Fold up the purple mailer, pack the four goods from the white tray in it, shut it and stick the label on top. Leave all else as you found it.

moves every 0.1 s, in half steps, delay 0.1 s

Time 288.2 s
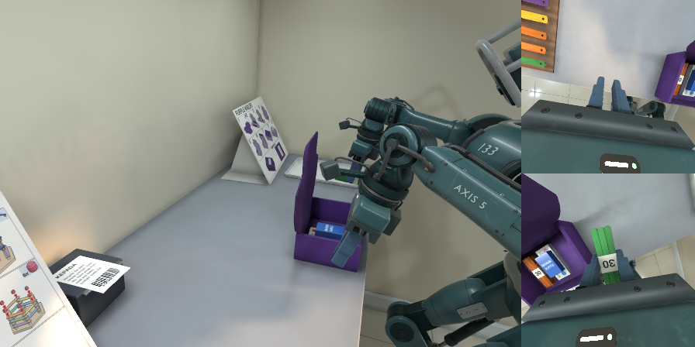C521 R574593488483598511552499585029e619551551 L539585374469594511533500594015e599557311

R440520389498468501500
R452516412498474501500
R466512439498482501500
R482506471498490501500
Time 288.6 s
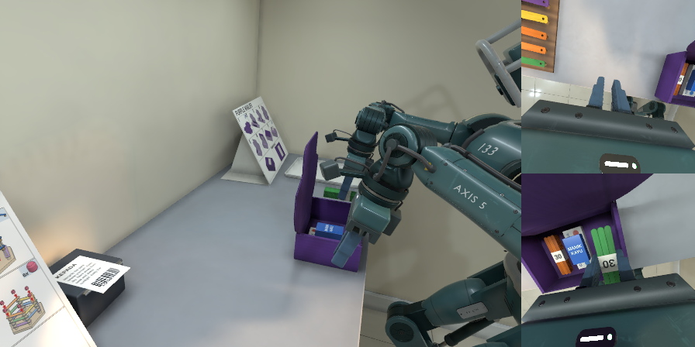C521 R563597468481598507533499594029e604552534 L539585374469594511533500594015e599557311

R494502489
hold
hold
R493532499
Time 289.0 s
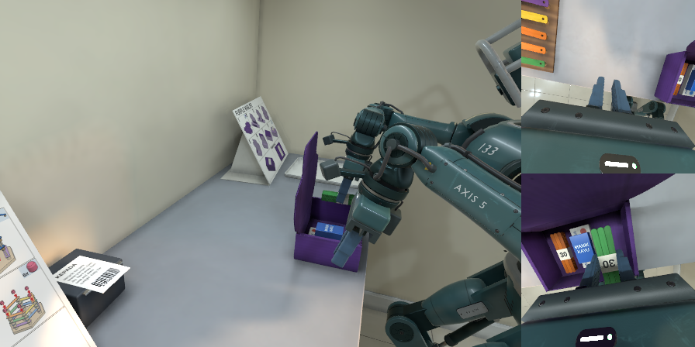C521 R562597465481598506531500595029e602552530 L539585374469594511533500594015e599557311

R487564498
R485586497500498500500
R487588498
R491570500
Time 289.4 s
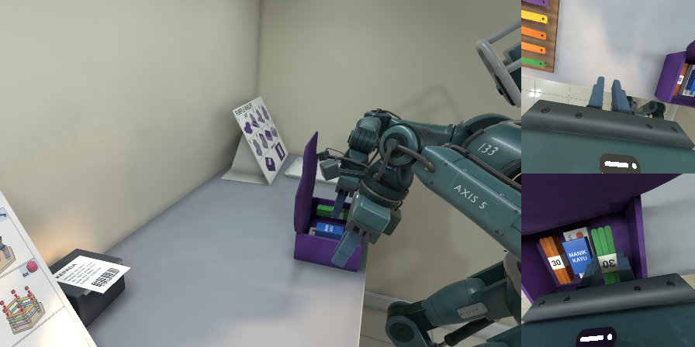C521 R559613465481598506530500595029e601561530 L539585374469594512533500594015e599557311

R494546501
R498522501
hold
hold
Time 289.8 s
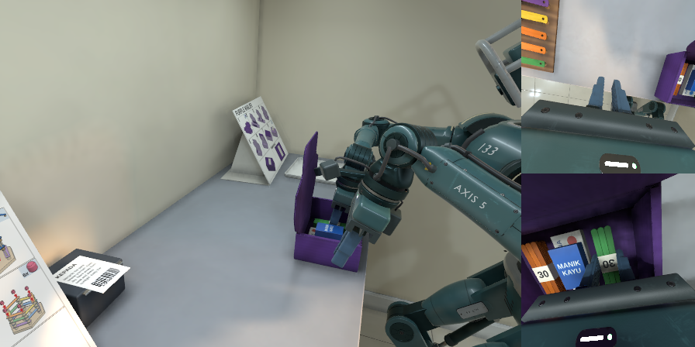C521 R558620465480598506530500595029e601564530 L539585374469594512533500594015e599557311

R500498500
R500498500500500500514 L500500500500500500525
R500498500500500500512
R500500500
hold
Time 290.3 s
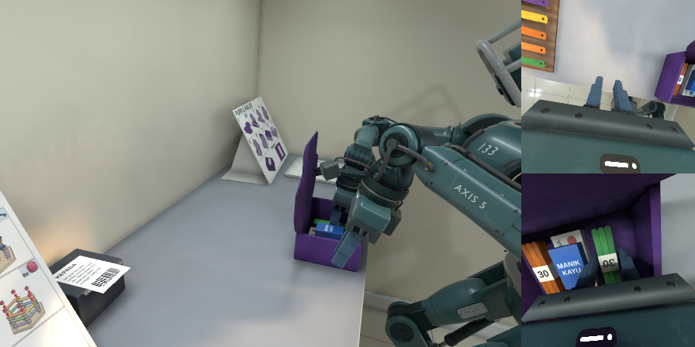C521 R558619465480598506530500595042e601564530 L539585374469594512533500594025e599557311

hold
hold
R502494499
R505468497
